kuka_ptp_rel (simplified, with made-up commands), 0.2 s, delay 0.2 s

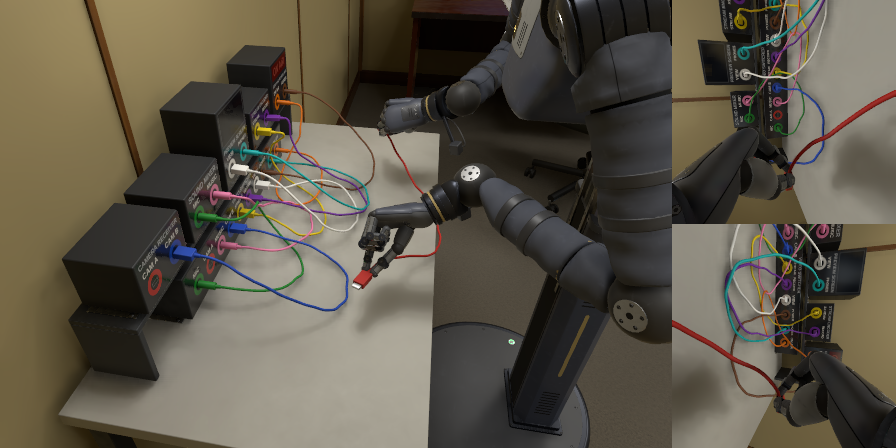R joints -9 48 -54 132 -44 -82 29, 342 -258 116, 36 -67 -65, 90 43 5, 0, tips 15 39 124, 17 56 125, 7 44 66, -10 42 58, -22 41 53. L joints -23 28 -44 127 -57 -75 19, 322 211 97, 33 68 -65, -92 39 -5, 0, tips 14 -38 125, 17 -55 127, 7 -44 66, -10 -42 59, -22 -41 53. Torso joints 800. Base. Camera 266 829 673, 15 -78 -61, -98 -18 0

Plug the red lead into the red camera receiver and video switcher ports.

R: PTP_REL {A1 2.70, A2 -3.05, A3 -2.24, A4 -0.42, A5 1.32, A6 3.02, A7 -5.06}
R: GRIP(0.2)
L: PTP_REL {A1 0.68, A2 5.92, A3 1.87, A4 2.32, A5 5.70, A6 4.46, A7 -1.28}
L: GRIP(0.1)
